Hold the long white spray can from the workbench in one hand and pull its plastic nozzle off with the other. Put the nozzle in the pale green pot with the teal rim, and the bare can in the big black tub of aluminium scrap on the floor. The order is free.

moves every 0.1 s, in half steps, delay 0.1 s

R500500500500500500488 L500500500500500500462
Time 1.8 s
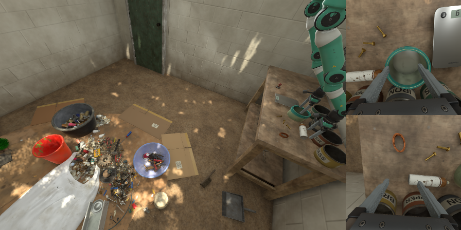C549 R766689383500600500551500586080e731584409 L792689445500600500552500586080e769584482

R500506504501496497500 L504498491497496499500
R503514512500492493500 L509494479492490498500
R505526525499484487500 L517488462484482496500
R506534538497476479500 L525484447476474495500
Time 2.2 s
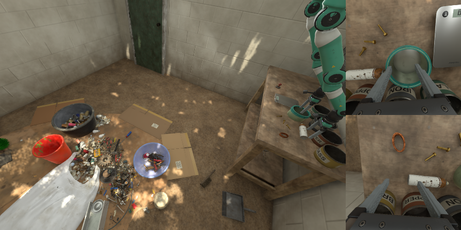C549 R766689383501600500550499587080e731585409 L793688444501600498549501587058e769584482

R504536551497468474500 L525484444469468495500
R500530560496464470500 L521484449465466495500
R495520567498462469500 L511486466462466494500
R487510574498462469500 L500484484460466495500
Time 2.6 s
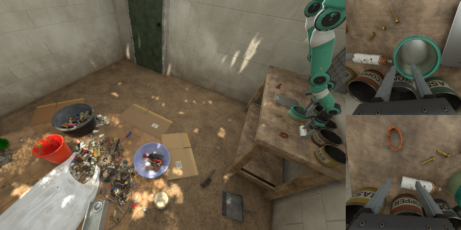C549 R767694390514599500535495593068e722593417 L796686436504599484536514592042e768587485

R485502578495462468500 L488478503460466495500
R481498580495462468500 L477470520460466498500
R481496580495462468500 L469460534461464500500
R480496578495462468500 L464450546460464502500
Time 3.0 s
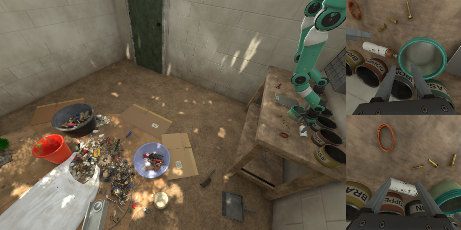C549 R764695402529596502515493599068e707601428 L795683436511593466519532593042e759597500

R480496578495462468500 L461444553461462504500
R480498581494462466500 L459440556463462508500
R480498581495462468500 L460436558467462510500
R480498581495464468500 L460432558468462512500
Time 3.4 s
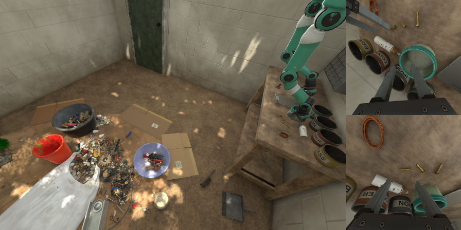C549 R762695414544590507494495600068e695603436 L789675444516586451501550587042e746603519

R483496570496468472500 L465438552472466512500
R485496555497476479500 L471446542477472509500
R490496536498484485500 L479462528485480506500
R496496521499490491500 L488476516490488503500
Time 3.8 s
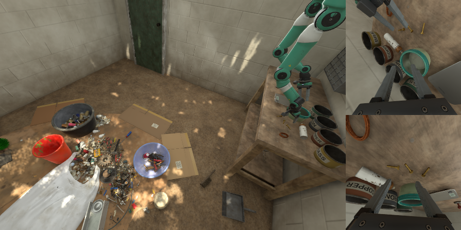C549 R759694424554583513478499597068e688604442 L784666452521579443483561578042e736603533

R497498511500494496500 L493488508
L498494504
hold
hold
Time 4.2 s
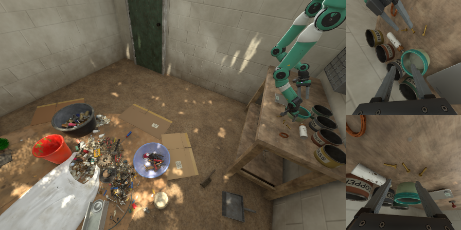C549 R759694426556582515474500597068e686603443 L783663453522578441479563575042e733602537

R500500500
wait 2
B500498503
B501492512
B502484524
B503475537
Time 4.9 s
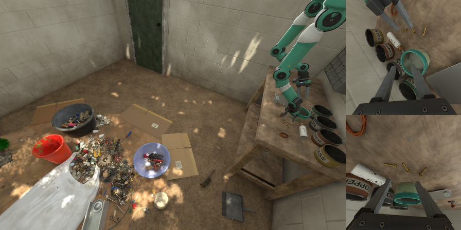C549 R759694426556582516472500596068e686603442 L782663453523578441478563575042e732602536

B504468548
B505461559
B506455568
B507449575
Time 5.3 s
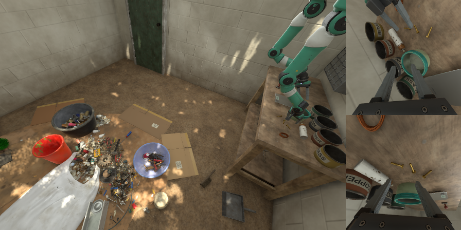C549 R761694421553582522462500592068e687603427 L781663451530578444470563572042e721602527

B509446580
L502500499 B509444584
B510443586
B509443586
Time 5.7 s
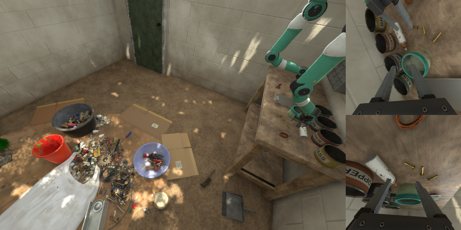C549 R767694411546582535440500580068e692603403 L779663445543578453453563562042e704602507

B509445583
B508448579
B507452572
B506457565
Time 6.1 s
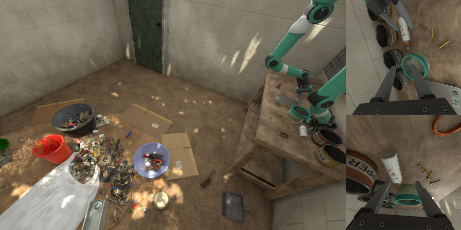C549 R773694404538582543425500567068e703603378 L778663440551578463442563551042e691602483

B505463555
B504471544
B503479532
B502487520
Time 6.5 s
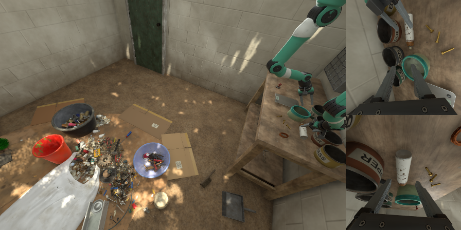C549 R780694399530582549415500553068e715603363 L779663435557578472434563541042e686602464

hold
hold
hold
hold
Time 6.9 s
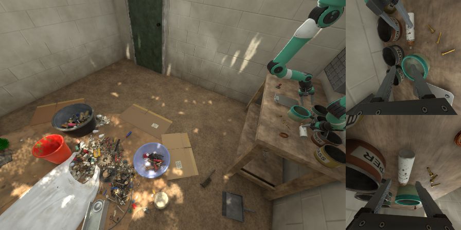C549 R781694399529582550414500551068e717603360 L779663435557578474433563539042e685602460

hold
R500502500 L500502500
R500512500e500512500 L500512500e500512500
R500530500e500530500 L500530500e500530500
R500550500e503548501 L500550500e500548500
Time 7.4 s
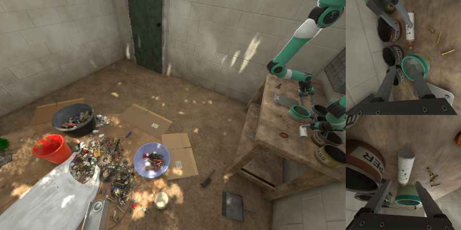C549 R781694399529582550414500551068e717604360 L779664435557578473433563539042e685602460

R500564500e505558501 L500564500e502558499
R500570500e507560500 L500570500e502560499
R500564500e503560501 L500564500e500560500
R500548500e493556500 L500548500e498556501
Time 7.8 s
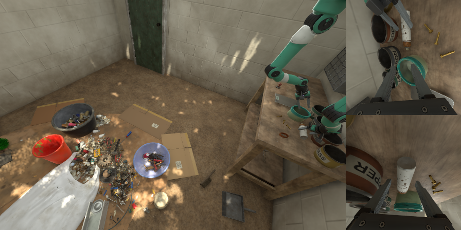C549 R781704399529582550414500551068e718611360 L779673435557578473433563539042e685610460

hold
R500512500
hold
hold
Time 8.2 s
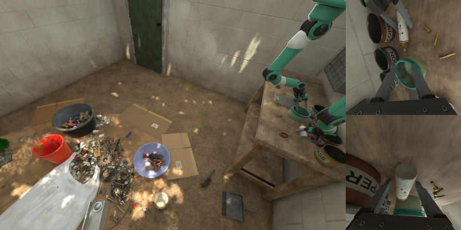C549 R781708399529582550414500551068e717618360 L779678435557578473433563539042e685617460

hold
R500500500500500500460
R500500500500500500460
R500500500500500500460
R500500500500500500460
R500500500500500500460
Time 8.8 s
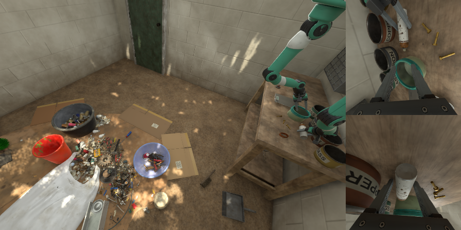C549 R781708399529582550414500551050e717618360 L779678435557578473433563539042e685617460

R500500500500500500490
R498494501500500500490
R497476502500500500490
R487450505 L501502497
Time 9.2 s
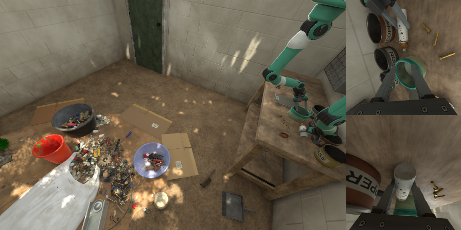C549 R781708399529582550414500551041e717618360 L779678435557578473433563539042e685617460

R473422513502498499500 L500508488
R456402521503496498500 L500514479
R438398529505494497500 L501522469
R429408534507492496500 L501524465
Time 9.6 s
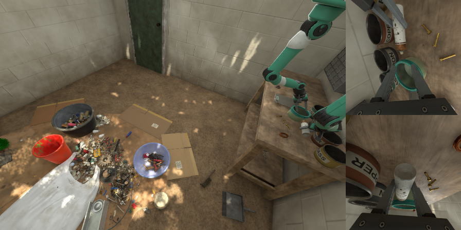C549 R777697401529581550414500550041e709617358 L779679434557578474433563539042e685617461

R435428531507492496500 L502522467
R448450526508494498500 L501516474
R468470516 L500512484
R481484511
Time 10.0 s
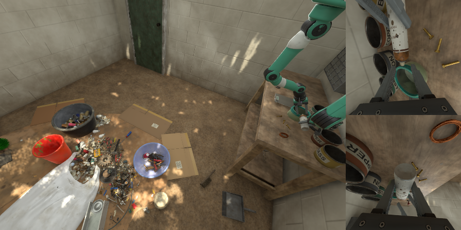C549 R768687405529579553412500547041e698614352 L779682429557578474433563539042e688617462

L500504496
hold
hold
hold
L502498499500500500484
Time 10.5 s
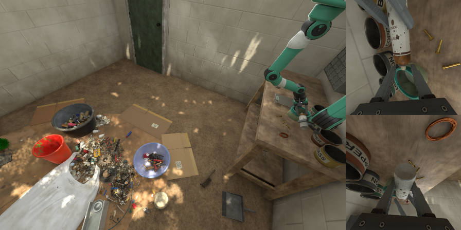C549 R766685406529579555412500547041e697613350 L779683428557578473433563539042e688617462

L502496499500500500460
L502496499500500500460
L500498500500500500465
hold
hold
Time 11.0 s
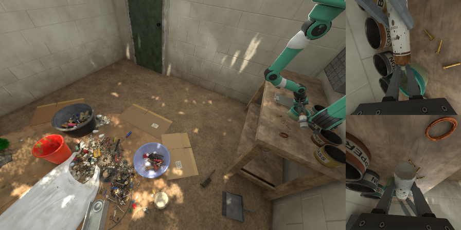C549 R766685406529579555412500547041e697613350 L779683428557578474433563539013e688617462

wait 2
R500500500 L504498507
L507498512
L511498519
L514498524
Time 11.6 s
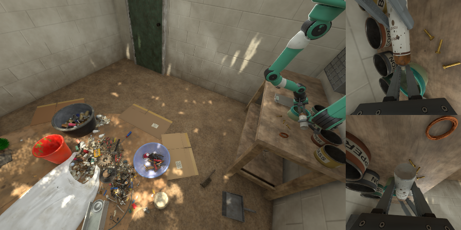C549 R766685407529578555412500547041e697613350 L779682428557578473433563539013e688617462

L519498533
L522498543502498499500
L515498530
hold
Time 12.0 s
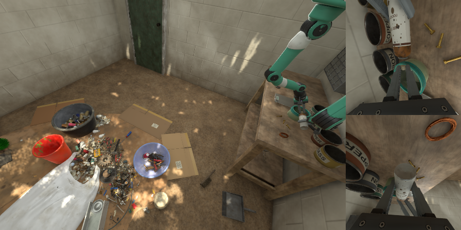C549 R766685406529579555412500547041e697613350 L782682432557578473433563539013e689617460

hold
hold
hold
R495500491500506500500 L515504514501496502500
R492500482500512500500 L531506530502492503500
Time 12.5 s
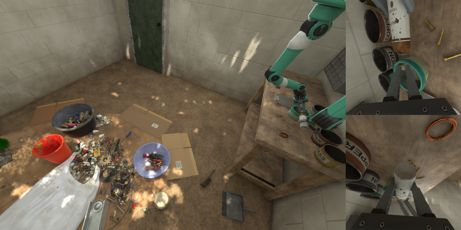C549 R766685406529579555412500547041e697613350 L783682434557578473433563539013e690618460

R488500472500516500500 L555514551503488505500
R488498472500516500500 L572524565504484507500
R492500479500512500500 L573552559504484511500
L565578545506488515500
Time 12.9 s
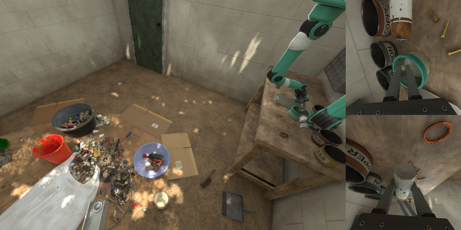C549 R765685403532579553415500552041e694611349 L789684440557579476430561536013e696618458

L546590524507492517500
R499500498 L531586510505496513500
L514572501503498510500
L506558499
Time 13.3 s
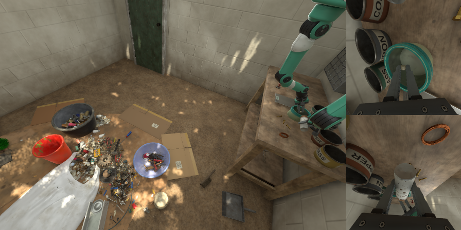C549 R764685402534579551417500555041e692611349 L798695445552584482424555534013e711617458

L500538500
hold
hold
hold
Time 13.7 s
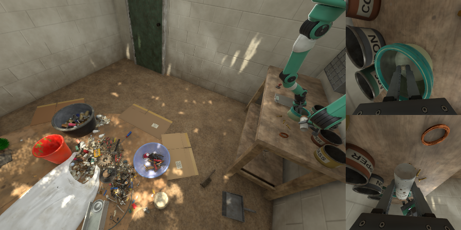C549 R764685401534579552416500555041e692611349 L799703445550585482422553534013e717616458

hold
hold
L500500500500500500517
hold
hold
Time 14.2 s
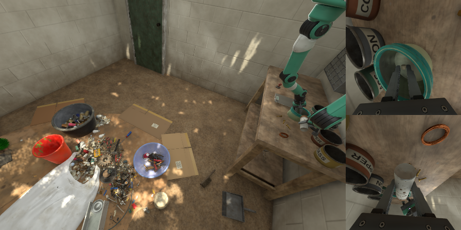C549 R764685402534579552416500555041e692611349 L799703445550585482422553534024e717616458

hold
L498488501
L496468500500500496500
L492436502499500494500
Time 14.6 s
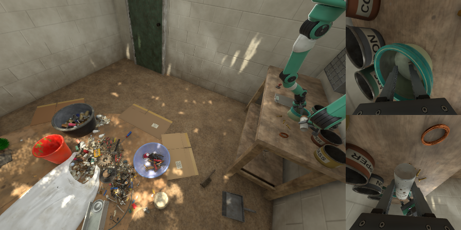C549 R764685402534579552416500555041e692611349 L799703445550585482422553534030e717616458

L486404504498500489500
L484392505497502488520
L484400505496502489500
L488426503
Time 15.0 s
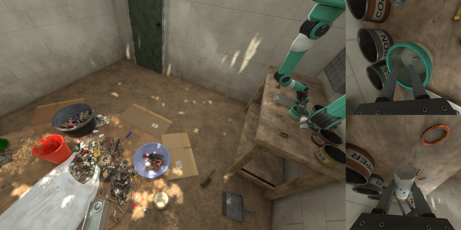C549 R764685402533579552416500555041e692611349 L797690446554582482425557534030e707618458

L494454501497500495500
hold
hold
hold
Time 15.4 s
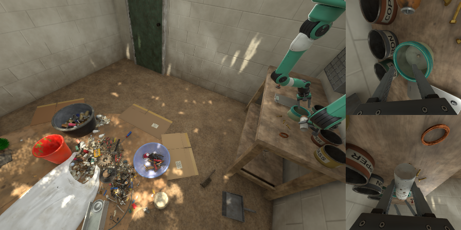C549 R764685402534579552416500555041e692611349 L796682446556580480427559533050e702618458

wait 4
B499501500
B496502499
B492504498
B487506497
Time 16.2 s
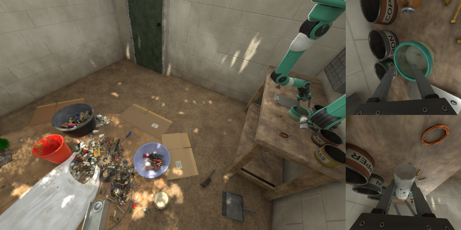C549 R764685402534579552416500555041e691611349 L795682446556580480427560533050e701618458

B482508496
B478510494
B474512493
B469514492
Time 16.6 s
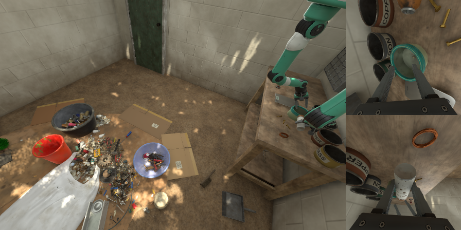C549 R756685402534579551417500556041e684611351 L789682447556580480427560534050e695618460

B465516492
B461517491
B457519490
B453521488
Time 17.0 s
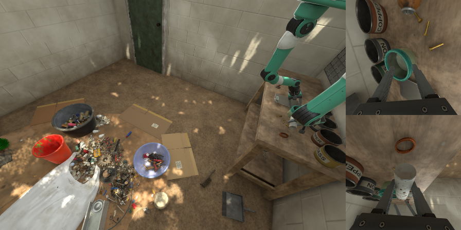C549 R742685404535579550418500558041e668611354 L775682448556580478428560535050e682618463

B449523487
B446525487
B443526487
B441528486
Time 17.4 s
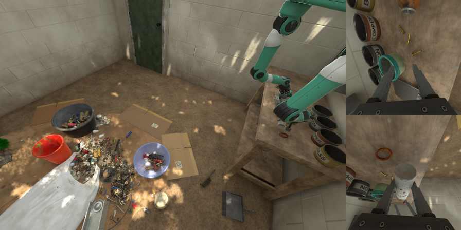C549 R721685407537579549420500561041e645611360 L755682450555580476429560538050e662618468

B438529484
B435530484
B433531483
B431532483
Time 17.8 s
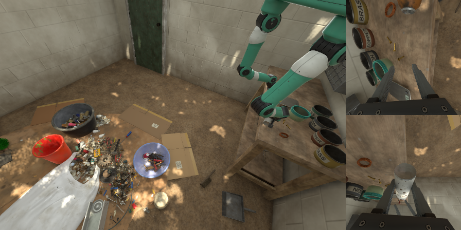C549 R698685412539579548423500563041e617611368 L734682453554580475431560540050e639618476

B429533483
B427533483
B426534482
B426534481
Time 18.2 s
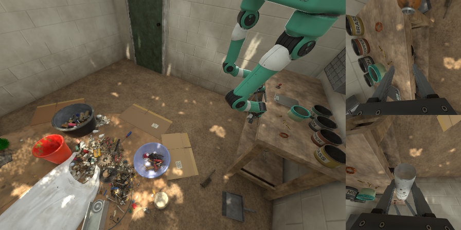C549 R664685420541579546426500567041e585611379 L703682459553580472433560544050e612618485

B425535481
B425535482
B425535482
B425535482
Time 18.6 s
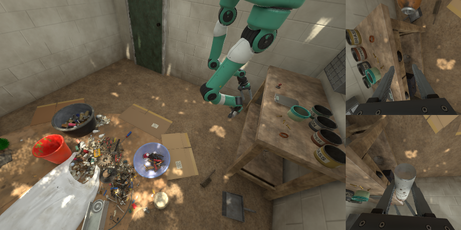C549 R637685427543579544429500571041e552611392 L677682465551580469435560547050e584618497

B425535482
B426534482
B428533482
B429533482
